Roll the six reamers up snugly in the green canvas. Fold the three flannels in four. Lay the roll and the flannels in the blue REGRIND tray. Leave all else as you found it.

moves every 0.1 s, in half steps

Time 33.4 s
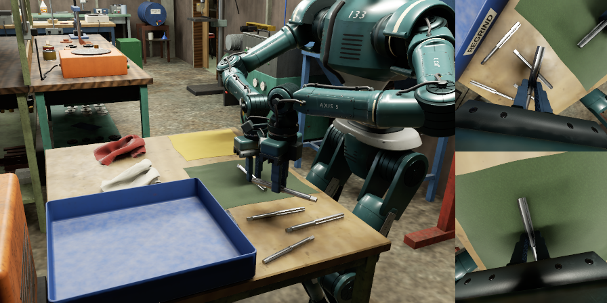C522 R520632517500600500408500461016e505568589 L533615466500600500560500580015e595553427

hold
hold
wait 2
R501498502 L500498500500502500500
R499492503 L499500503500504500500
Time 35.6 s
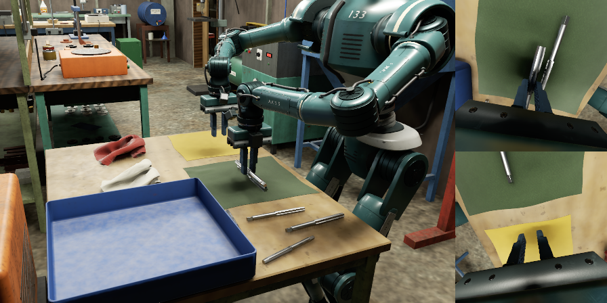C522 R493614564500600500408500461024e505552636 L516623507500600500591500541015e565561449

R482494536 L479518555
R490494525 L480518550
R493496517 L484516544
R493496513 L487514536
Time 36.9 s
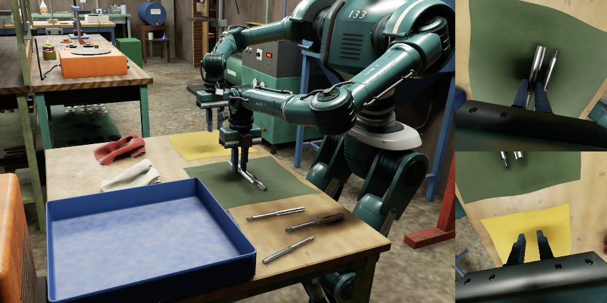C522 R491613570500600500408500461024e507549642 L511628519500600500592500540015e557565462

L500510500
L502514499
L502516499
L500516500
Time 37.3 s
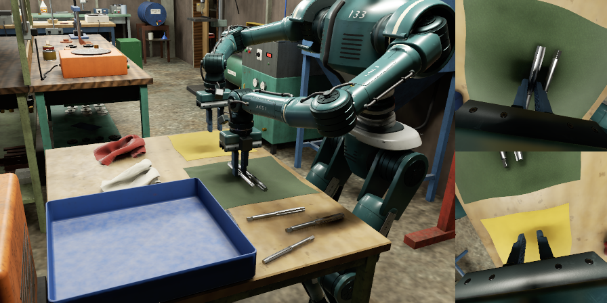C522 R491613570500600500408500461024e507549642 L511630519500600500592500540015e558566462

L500512500
L500506500
hold
hold
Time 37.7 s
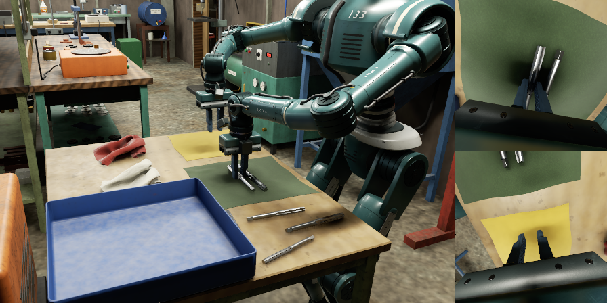C522 R491613570500600500408500461024e507549642 L511633519500600500592500540015e558567462

hold
L500500500500502500510
L500500500500502500506
hold
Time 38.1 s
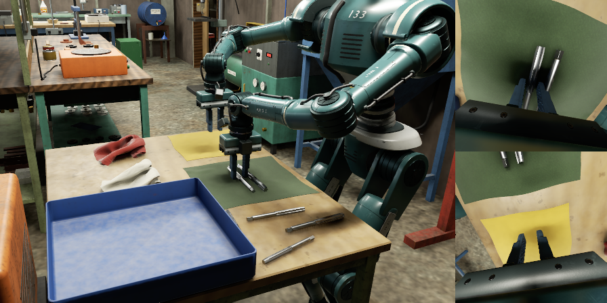C522 R491613570500600500408500461024e507549642 L511633519500600500592500539024e558567462

hold
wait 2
L500498500
L500492500
L500480500
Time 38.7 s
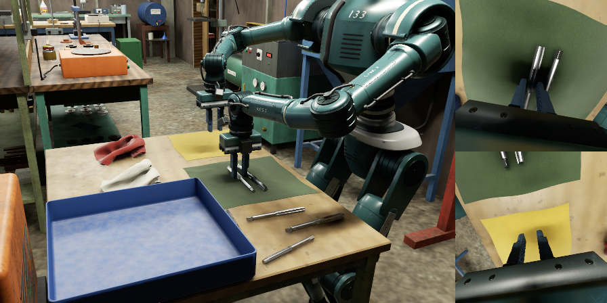C522 R491613570500600500408500461024e507549642 L511632519500600500592500539021e558567462

L502468499500498500500
L505464493500494500500
L512466485500488500500
L520474472500478500500
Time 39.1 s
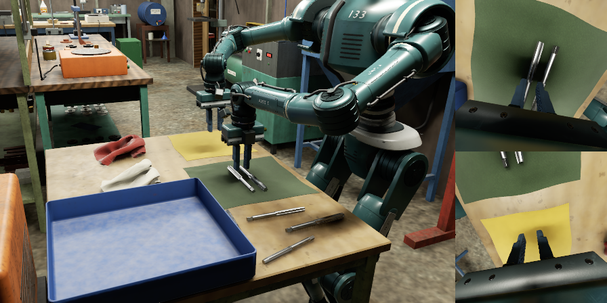C522 R491613570500600500408500461024e507549642 L513624517500600500589500545021e558564459

L526484462500470500500
L531494455500466500500
L535498453500464500500e536498455
L537498453499464498500
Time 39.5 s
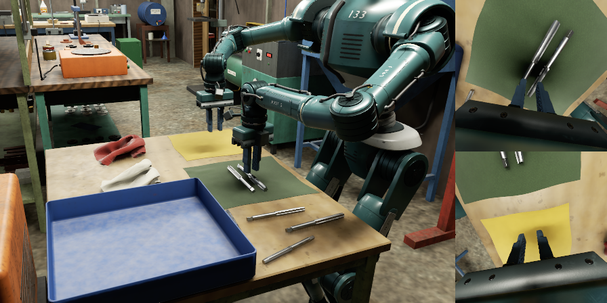C522 R491613570500600500408500461024e507549642 L520622507499600500575501566021e565564451

L537498453501464497500
L536498451502462499500
L534498452500462500500
L535498453500464500500
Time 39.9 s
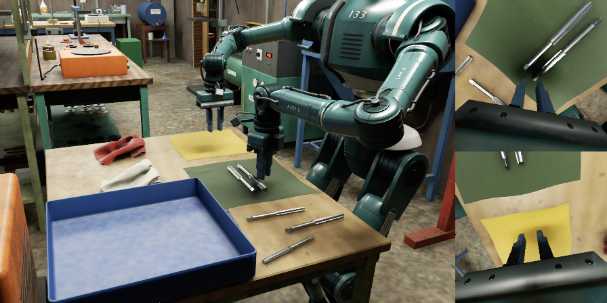C522 R491613570500600500408500461024e507549642 L528622497500600500554500584021e575564442

L535498453500464500500
L536498451500464500500
L536498451499464498500
L535498453499464498500
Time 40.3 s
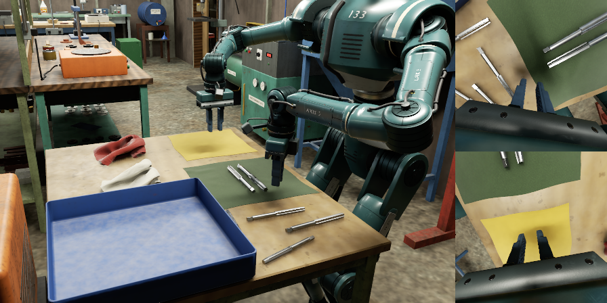C522 R491613570500600500408500461024e507549642 L535621487500600500530500595021e586564435

L535498453500462500500
L537498453500462500500
L537498453500464500500
L534496452500464500500
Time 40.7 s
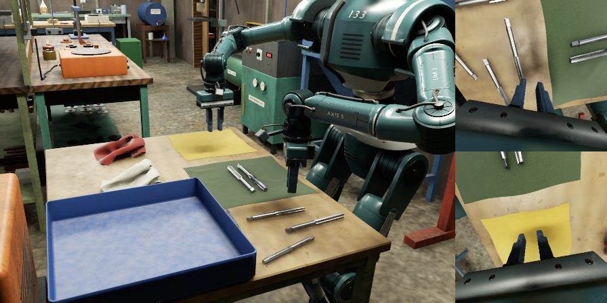C522 R491613570500600500408500461024e507549642 L543621477500600500502500600021e598562429

L534496452500464500500e554476478
L537498453502464499500e555474479
L537498453502464499500e555476484
L535498453500464500500e554476486
